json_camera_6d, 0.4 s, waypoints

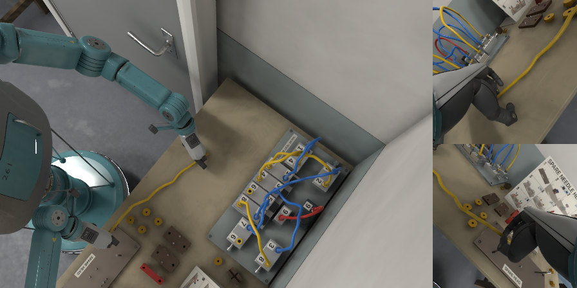R -325 277 1306, 1 26 97, 87 47 -14, 0, tips 18 39 106, 19 55 108, 6 45 63. L -68 37 1436, 2 26 97, -58 -78 22, 31, tips 15 -15 110, 15 -79 111, 6 -43 74. Base. Camera 1406, -1 -26 -97
{"right": {"position": [-0.325, 0.277, 1.306], "rotation": [0.487, -0.844, 0.222, 0.873, 0.468, -0.136], "gripper": 0.000, "thumb": [0.018, 0.039, 0.106], "index": [0.019, 0.055, 0.108], "middle": [0.006, 0.045, 0.063]}, "left": {"position": [-0.068, 0.037, 1.436], "rotation": [-0.812, 0.567, -0.138, -0.584, -0.782, 0.218], "gripper": 0.031, "thumb": [0.015, -0.015, 0.110], "index": [0.015, -0.079, 0.111], "middle": [0.006, -0.043, 0.074]}, "base": [0.000, 0.000, 0.000]}

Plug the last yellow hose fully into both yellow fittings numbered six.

{"right": {"position": [-0.324, 0.277, 1.306], "rotation": [0.488, -0.844, 0.221, 0.873, 0.468, -0.140], "gripper": 0.000, "thumb": [0.022, 0.066, 0.084], "index": [0.026, 0.028, 0.084], "middle": [0.006, 0.045, 0.063]}, "left": {"position": [-0.067, 0.041, 1.446], "rotation": [-0.810, 0.569, -0.139, -0.586, -0.781, 0.217], "gripper": 0.026, "thumb": [0.017, -0.020, 0.107], "index": [0.016, -0.075, 0.109], "middle": [0.006, -0.043, 0.073]}, "base": [0.000, 0.000, 0.000]}
